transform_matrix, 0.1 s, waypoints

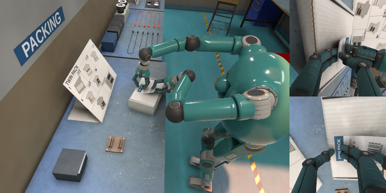R 615 21 91, 7 1 -100, -100 4 -7, 12, tips 0 -16 145, 12 13 145, -12 13 145. L 523 25 102, 77 1 -63, 63 0 77, 0, tips 0 9 145, 12 -4 146, -12 -5 145. Base. Camera 355 892 901, 18 -69 -70, -95 -30 5
right matrix: -0.039 -0.997 0.073 0.615 -0.999 0.040 0.013 0.021 -0.016 -0.072 -0.997 0.091; gripper: 0.012; thumb: 0.000 -0.016 0.145; index: 0.012 0.013 0.145; middle: -0.012 0.013 0.145
left matrix: -0.008 0.634 0.774 0.523 1.000 0.002 0.010 0.025 0.005 0.774 -0.634 0.102; gripper: 0.000; thumb: 0.000 0.009 0.145; index: 0.012 -0.004 0.146; middle: -0.012 -0.005 0.145
base: 0.000 0.000 0.000

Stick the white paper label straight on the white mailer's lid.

right matrix: -0.031 -0.997 0.076 0.616 -0.999 0.032 0.016 0.021 -0.018 -0.076 -0.997 0.080; gripper: 0.016; index: 0.012 0.017 0.148; middle: -0.012 0.017 0.147
left matrix: -0.004 0.635 0.773 0.524 1.000 -0.002 0.007 0.025 0.006 0.773 -0.635 0.102; gripper: 0.001; thumb: 0.000 0.004 0.143; index: 0.012 0.001 0.144; middle: -0.012 -0.003 0.145
base: 0.001 0.000 0.000
